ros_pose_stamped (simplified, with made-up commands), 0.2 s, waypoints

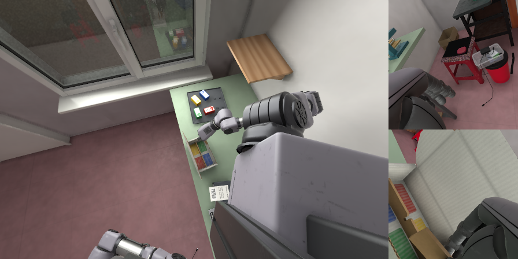R 191 -316 128, 23 -12 -97, 54 84 3, 0, tips 15 38 124, 21 54 126, 5 52 126, -12 43 56, -28 40 51. L 383 390 70, 8 4 -100, 92 -39 6, 96, tips 15 12 123, 26 -105 124, 5 -106 125, -16 -106 122, -40 -102 103. Base. Head -74 69. Camera 175 -54 924, 10 -35 -93, -96 -27 0
right_pose: {position: {x: 0.1905, y: -0.3162, z: 0.1280}, orientation: {x: 0.283, y: 0.950, z: -0.023, w: 0.129}}
right_gripper: {position: 0.0000}
right_thumb: {thumb_x: 0.0149, thumb_y: 0.0385, thumb_z: 0.1241}
right_index: {index_x: 0.0210, index_y: 0.0537, index_z: 0.1258}
right_middle: {middle_x: 0.0050, middle_y: 0.0523, middle_z: 0.1257}
right_ring: {ring_x: -0.0118, ring_y: 0.0427, ring_z: 0.0556}
right_little: {little_x: -0.0278, little_y: 0.0403, little_z: 0.0506}
left_pose: {position: {x: 0.3826, y: 0.3903, z: 0.0697}, orientation: {x: 0.831, y: 0.554, z: 0.045, w: 0.008}}
left_gripper: {position: 0.0960}
left_thumb: {thumb_x: 0.0150, thumb_y: 0.0120, thumb_z: 0.1231}
left_index: {index_x: 0.0259, index_y: -0.1054, index_z: 0.1244}
left_middle: {middle_x: 0.0050, middle_y: -0.1062, middle_z: 0.1253}
left_ring: {ring_x: -0.0161, ring_y: -0.1064, ring_z: 0.1217}
left_little: {little_x: -0.0397, little_y: -0.1021, little_z: 0.1032}
base: {forward: 0.0000, left: 0.0000, turn_left: 0.000}
head: {pan: -1.299, tilt: 1.200}

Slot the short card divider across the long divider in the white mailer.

right_pose: {position: {x: 0.1872, y: -0.2981, z: 0.1281}, orientation: {x: 0.144, y: 0.982, z: -0.001, w: 0.123}}
right_thumb: {thumb_x: 0.0170, thumb_y: 0.0567, thumb_z: 0.1170}
right_index: {index_x: 0.0201, index_y: 0.0428, index_z: 0.1216}
right_middle: {middle_x: 0.0050, middle_y: 0.0432, middle_z: 0.1211}
right_ring: {ring_x: -0.0116, ring_y: 0.0424, ring_z: 0.0560}
right_little: {little_x: -0.0275, little_y: 0.0399, little_z: 0.0508}
left_pose: {position: {x: 0.3828, y: 0.3904, z: 0.0700}, orientation: {x: 0.831, y: 0.554, z: 0.045, w: 0.009}}
base: {forward: 0.0002, left: 0.0000, turn_left: 0.000}
head: {pan: -1.290, tilt: 1.199}
